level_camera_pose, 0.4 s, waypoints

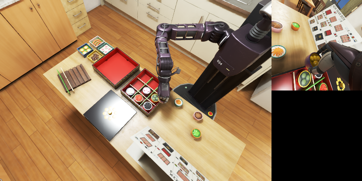R 172 746 345, 0 100 -1, 3 -1 -100, 32, tips 13 8 105, 13 69 106, 5 37 53, -8 35 47, -18 35 43. Base. Camera 879, 1 89 46, 100 -2 0
R543686336500600499503499400032t500500500i500500500m500500500r500500500l500500500 B500500500

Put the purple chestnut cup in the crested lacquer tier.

R514688365499600499504499400017t501513499i501488499r500499501
